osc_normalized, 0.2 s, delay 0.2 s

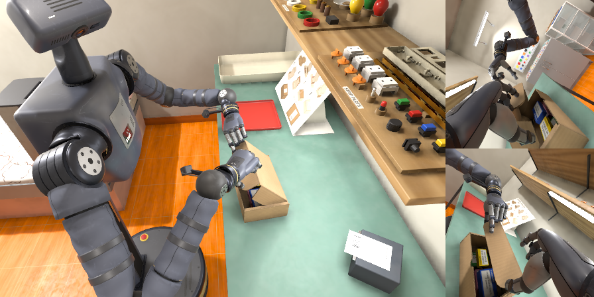R 459 -75 1053, 35 31 -88, 45 77 45, 51, tips 15 1 124, 15 92 125, 6 44 75, -10 40 66, -21 39 60. L 449 85 991, 32 -56 -77, 24 83 -50, 55, tips 15 1 125, 15 -95 125, 6 -43 74, -10 -40 66, -21 -39 59. Base. Camera 379 -629 1664, 2 74 -68, 100 -6 -4

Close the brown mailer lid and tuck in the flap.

[-0.009, 0.087, -0.013, -0.003, 0.073, -0.201, -0.07, 0.000, 0.000, 0.000, 0.000, 0.000, 0.000, 0.000, 0.000, 0.000, 0.000, 0.000, 0.000, 0.000, 0.000, 0.000, 0.000, 0.000, 0.000, 0.000, 0.000, 0.000, -0.16, 0.000, 0.000, 0.000, 0.000, 0.000, 0.000, 0.000, 0.000, 0.000, 0.000, 0.000, 0.000, 0.000, 0.000, 0.000, 0.000, 0.000, 0.000]
